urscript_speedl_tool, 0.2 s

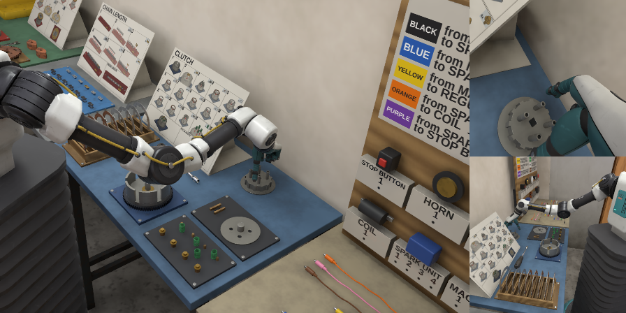R 145 923 1291, 0 100 0, 31 0 95, 96, tips 15 -12 123, 23 101 126, 6 106 125, -10 40 66, -21 39 60. Base. Camera 1852, 4 57 82, 100 -7 0

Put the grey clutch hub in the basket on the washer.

speedl(in_tool([-0.001, 0.004, 0.095, 0.01, 0.01, 0.04]), a=5)
rq_move(0)
set_thumb([0.000, 0.000, 0.000])
set_index([0.000, 0.000, 0.000])
set_middle([0.000, 0.000, 0.000])
set_ring([0.000, 0.000, 0.000])
set_little([0.000, 0.000, 0.000])
set_base([0.000, 0.000, 0.00])
